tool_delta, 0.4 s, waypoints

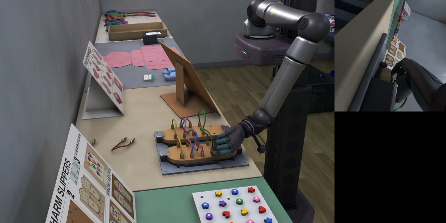R 118 641 1056, -94 34 7, -13 -14 -98, 0, tips 17 34 107, 19 54 109, 6 45 63, -10 43 56, -22 42 51. Base. Camera 689, -2 42 91, 100 4 0

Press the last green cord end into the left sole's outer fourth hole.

R504497501500500500499t503517490i504482487m500500500r500500500l501500500 B500500500
